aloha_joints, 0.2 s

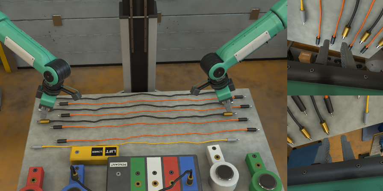R joints 39 53 -75 104 -141 89 -30, 475 -366 90, 4 -37 -93, 99 -7 8, 24. L joints 67 45 -110 104 -128 80 -14, 477 310 95, 3 37 -93, -100 -6 -6, 24. Torso joints 894. Base. Camera 1355 -41 1108, -68 3 -73, 5 100 0
[1.164, 0.792, -1.923, 1.815, -2.233, 1.401, -0.236, 0.22, 0.687, 0.918, -1.306, 1.810, -2.461, 1.545, -0.517, 0.22, 0.894, 0.000, 0.000, 0.000]

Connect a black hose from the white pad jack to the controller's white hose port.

[1.133, 0.743, -1.983, 1.783, -2.279, 1.490, -0.218, 0.22, 0.685, 0.883, -1.375, 1.781, -2.534, 1.635, -0.531, 0.22, 0.894, 0.000, 0.000, 0.000]
